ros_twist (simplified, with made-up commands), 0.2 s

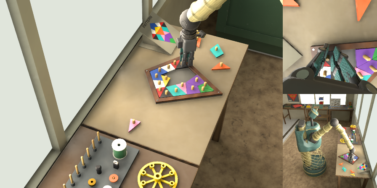R 648 -552 36, 1 0 -100, -41 91 -1, 18. Base. Camera 523 787 1281, 16 -65 -74, -97 -23 -2

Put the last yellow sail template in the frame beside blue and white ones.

twist: {linear: {x: 0.003, y: -0.001, z: -0.002}, angular: {x: 0.00, y: 0.00, z: 0.00}}
gripper: {position: 0.026}
cmd_vel: {linear: {x: 0.000, y: 0.000}, angular: {z: 0.00}}
